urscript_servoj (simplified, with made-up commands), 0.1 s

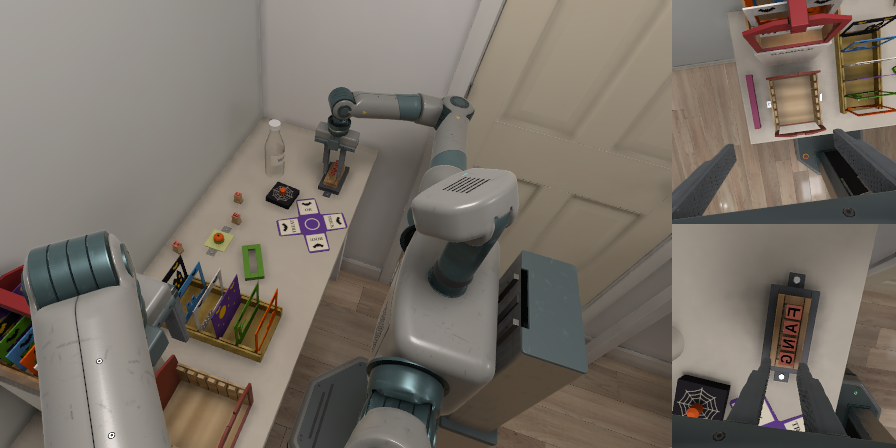R joints 114 94 -111 120 -90 94 117, 395 -547 79, 0 0 -100, -100 0 0, 34. L joints -15 134 46 111 138 -93 46, 424 302 405, 0 0 -100, 0 -100 0, 128. Torso joints 666. Base. Camera 190 431 989, 10 -64 -76, -95 -29 11
right: servoj([1.9964, 1.6329, -1.9300, 2.0999, -1.5624, 1.6387, 2.0452])
right: rq_move(186)
left: servoj([-0.2623, 2.3416, 0.7944, 1.9359, 2.4053, -1.6216, 0.8067])
left: rq_move(0)
set_torso([0.666])
set_base([0.000, 0.000, 0.0000])

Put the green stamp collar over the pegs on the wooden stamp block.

right: servoj([2.0001, 1.5170, -1.8850, 2.1693, -1.4889, 1.6516, 2.1468])
right: rq_move(177)
left: servoj([-0.2635, 2.3416, 0.7941, 1.9348, 2.4046, -1.6214, 0.8058])
set_base([0.000, 0.000, 0.0001])
